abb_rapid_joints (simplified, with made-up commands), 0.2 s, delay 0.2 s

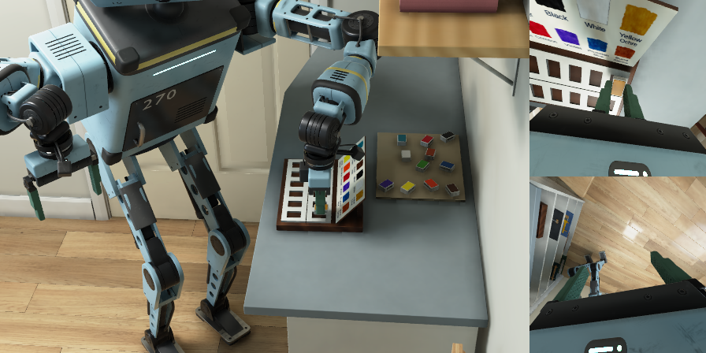R joints 15 118 25 108 118 -90 27, 420 -426 277, 0 0 -100, 0 -100 0, 110. L joints 122 24 -104 90 94 -78 114, 537 102 59, 0 0 -100, 76 -65 0, 21. Torso joints 386. Base. Camera 1687 -822 1286, -66 44 -61, 59 81 -5
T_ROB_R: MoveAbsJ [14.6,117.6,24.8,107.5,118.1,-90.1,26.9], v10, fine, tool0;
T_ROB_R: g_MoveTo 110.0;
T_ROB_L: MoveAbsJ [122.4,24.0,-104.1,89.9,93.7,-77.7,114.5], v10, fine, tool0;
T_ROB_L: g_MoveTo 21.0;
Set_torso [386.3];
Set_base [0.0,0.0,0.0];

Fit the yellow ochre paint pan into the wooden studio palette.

T_ROB_L: MoveAbsJ [122.1,24.4,-104.3,91.3,93.0,-77.3,115.5], v40, fine, tool0;
T_ROB_L: g_MoveTo 15.1;
Set_base [-0.1,0.1,0.0];
